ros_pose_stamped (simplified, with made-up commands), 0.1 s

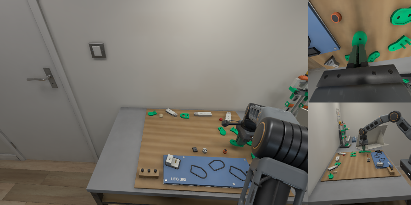R 523 -233 63, 0 0 -100, 100 -6 0, 4. Base. Camera 28 172 622, 82 6 -57, 7 -100 0
pose: {position: {x: 0.5230, y: -0.2335, z: 0.0629}, orientation: {x: 0.729, y: 0.684, z: 0.000, w: 0.002}}
gripper: {position: 0.0037}
base: {forward: 0.0000, left: 0.0000, turn_left: 0.000}

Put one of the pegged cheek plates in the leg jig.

pose: {position: {x: 0.5086, y: -0.2084, z: 0.0717}, orientation: {x: 0.621, y: 0.784, z: -0.003, w: -0.001}}
gripper: {position: 0.0000}
